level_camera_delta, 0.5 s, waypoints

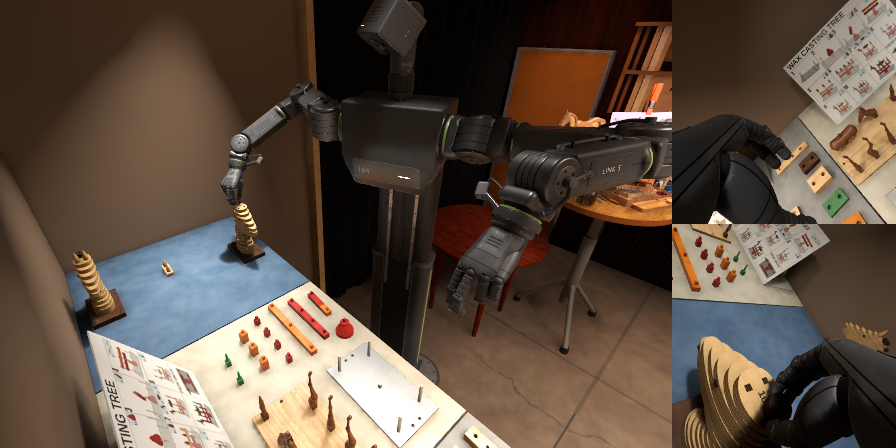R -371 565 1138, 0 100 0, -32 0 -95, 16, tips 9 26 104, 20 54 105, 6 55 105, -8 34 48, -18 34 44. L 199 369 400, 0 100 0, 80 0 61, 53, tips 12 -7 105, 20 -72 105, 5 -72 105, -8 -33 55, -18 -33 50. Base. Camera 789, -1 51 86, 100 2 0

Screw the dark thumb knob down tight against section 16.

R500499500499529500485t510523491i498491497m499488495r500500500l500500499 L500500500500500500499t500500500i500500500m500500500r500500500l500500499 B500500500
